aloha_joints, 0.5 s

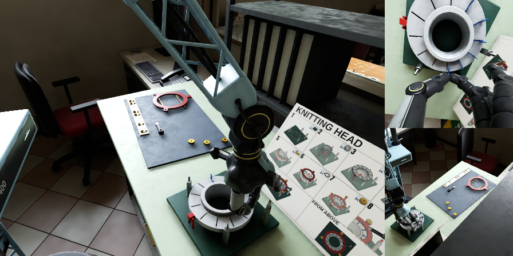R joints 25 38 12 106 -15 28 -34, 725 -178 118, 15 -3 -99, 85 51 11, 0, tips 0 -10 175, 30 95 176, 0 9 177, -30 96 176. Torso joints 580. Base. Camera 476 -516 632, 23 79 -57, 96 -28 0
[0.433, 0.668, 0.217, 1.852, -0.255, 0.496, -0.587, 0.00, 0.000, -0.010, 0.175, 0.030, 0.095, 0.176, 0.000, 0.009, 0.177, -0.030, 0.096, 0.176, 0.580, 0.000, 0.000, 0.000]

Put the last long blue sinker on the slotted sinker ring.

[0.426, 0.675, 0.209, 1.858, -0.259, 0.475, -0.579, 0.00, 0.000, 0.001, 0.171, 0.030, 0.095, 0.176, 0.000, -0.008, 0.169, -0.030, 0.095, 0.176, 0.580, 0.000, 0.000, 0.000]
